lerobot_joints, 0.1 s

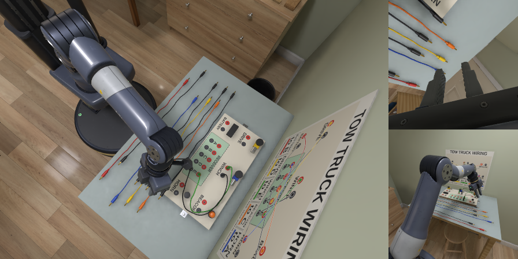R joints 11 43 52 -27 78 -68, 619 -210 165, 3 -46 -89, 87 -42 25, 28. Torso joints 384. Base. Camera 708 -175 831, -13 29 -95, 80 59 7
{"j1.pos": 11.1, "j2.pos": 43.5, "j3.pos": 51.9, "j4.pos": -27.1, "j5.pos": 78.2, "j6.pos": -67.9, "grip.pos": 26, "t1.pos": 384.5, "forward.pos": 0.0, "left.pos": 0.0, "turn_left.pos": 0.0}

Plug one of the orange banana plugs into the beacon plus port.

{"j1.pos": 11.4, "j2.pos": 46.1, "j3.pos": 52.5, "j4.pos": -38.4, "j5.pos": 76.5, "j6.pos": -75.1, "grip.pos": 26, "t1.pos": 384.4, "forward.pos": 0.0, "left.pos": -0.1, "turn_left.pos": 0.0}
